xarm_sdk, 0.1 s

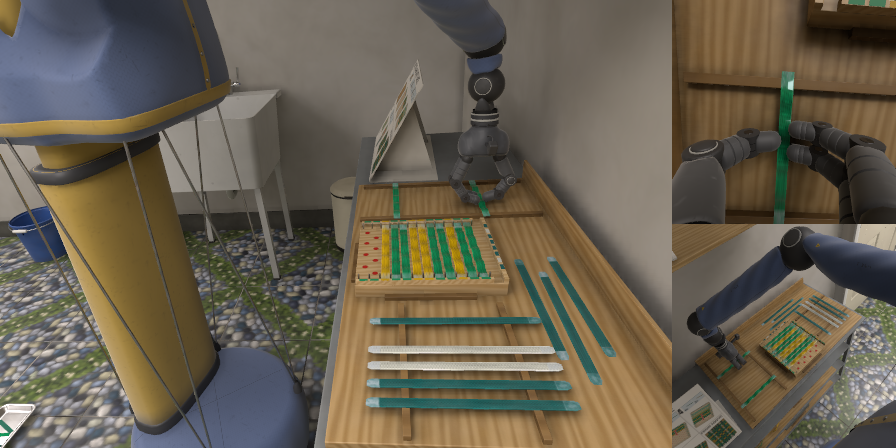R 745 235 23, 2 -11 -99, -97 -25 1, 7, tips 0 -15 159, 15 14 161, -15 14 161. Base. Camera 797 -789 499, -34 82 -46, 94 34 -9
arm.set_servo_cartesian([744.7, 235.2, 23.5, 179.5, -6.6, -75.4])
arm.set_gripper_position(40)
arm.move_thumb(0.0, -15.3, 159.4)
arm.move_index(15.2, 14.3, 161.3)
arm.move_middle(-15.2, 14.5, 161.1)
base.move(0.0, 0.0, 0.0)

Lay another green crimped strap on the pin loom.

arm.set_servo_cartesian([744.7, 235.1, 22.9, 179.5, -6.6, -75.4])
arm.set_gripper_position(0)
arm.move_thumb(0.0, -14.3, 157.4)
arm.move_index(15.2, 12.3, 159.3)
arm.move_middle(-15.2, 12.5, 159.1)
